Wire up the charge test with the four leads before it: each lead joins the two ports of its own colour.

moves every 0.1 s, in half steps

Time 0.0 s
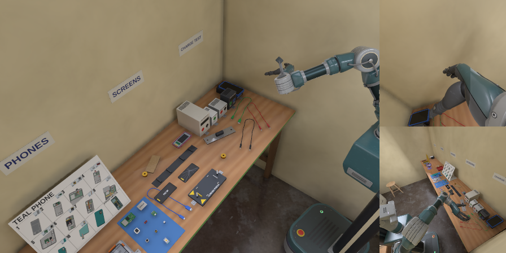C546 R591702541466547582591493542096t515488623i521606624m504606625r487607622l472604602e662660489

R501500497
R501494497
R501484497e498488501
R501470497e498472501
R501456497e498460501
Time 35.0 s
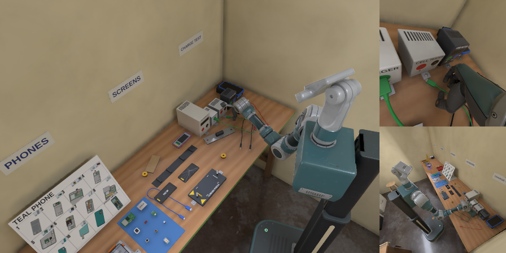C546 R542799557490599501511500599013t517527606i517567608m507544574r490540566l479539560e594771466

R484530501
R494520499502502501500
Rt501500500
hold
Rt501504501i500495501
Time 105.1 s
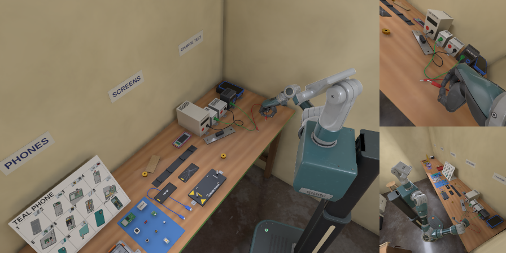C546 R587782536491598484412500547000t517537606i519552608m507545563r490543556l478542551e653757466

R481480489490554506500
R477482487492554507500t501506497i501494497
R476484484495554506500t501505498i501495498
R475490484496554503500t501506497i501494497
R475494484497556501500t501508497i501493496e454534462
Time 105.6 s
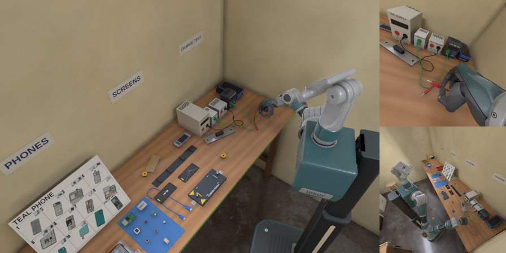C546 R581778533479597486444500583000t517537606i519552608m507545563r490542556l478542551e647764457

R470498484501556498500t502509496i502492495
R469500485502554496500t502510495i502491494
R469504485502554492500t502511494i502490493e446524483
R471506486501554489500e459516498
R470510488502554487500e463510513
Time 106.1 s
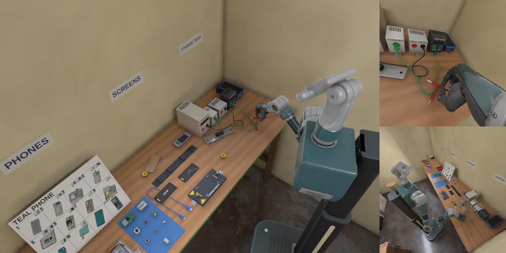C546 R573779530479598497489501599000t517538607i520552608m507545563r490542556l478542551e634771451

R471512491500554487500e465506528
R472516493498554486500e448508531
R474516494497554483500
R474518494495552482500
R473518496494552484500
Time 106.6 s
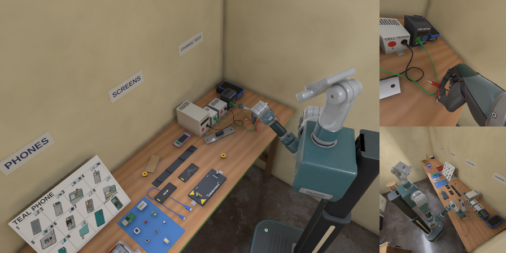C546 R567783528492600503536500593000t517538607i520552608m507545563r490542556l478542551e618774456

R476520500492552485500
R477520502491554487500t502508496i501492495r500501499
R478520505492554489500t501505497i500495497e391494497
R476520504493552492500e373490478
R471522504494548495500r500500501e381482481
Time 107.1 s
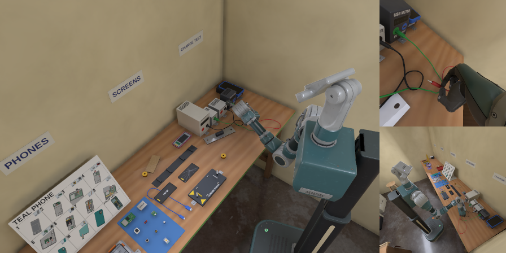C546 R561788530503600497575500566000t517537607i519552608m507545563r490543556l478542551e591773457

R469522510495542496500m500499501r500499501l501499501e404476497
R472518518499526497500t501506497i501494496e429476504
R474512518
R480506515r500501499l500501500
R487502509m500501499l500501499
